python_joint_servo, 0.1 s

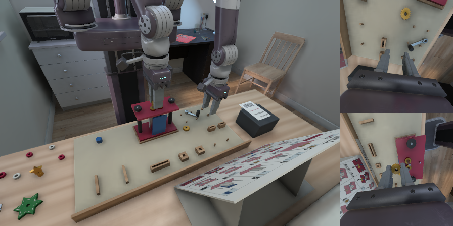R joints -23 24 43 78 -1 35 -66, 439 -30 195, 1 -1 -100, -100 1 -1, 25. L joints 3 42 35 87 1 17 90, 441 209 94, 0 0 -100, -100 -6 0, 37. Torso joints 874. Base. Camera 815 -184 497, -67 37 -65, 44 90 5
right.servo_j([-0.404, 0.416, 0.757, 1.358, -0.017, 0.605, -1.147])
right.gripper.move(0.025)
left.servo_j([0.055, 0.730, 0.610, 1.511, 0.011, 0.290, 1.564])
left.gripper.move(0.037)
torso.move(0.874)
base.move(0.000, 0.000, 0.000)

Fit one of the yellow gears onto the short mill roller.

right.servo_j([-0.484, 0.359, 0.781, 1.419, -0.002, 0.581, -1.073])
right.gripper.move(0.000)
left.servo_j([0.055, 0.730, 0.610, 1.510, 0.011, 0.290, 1.564])
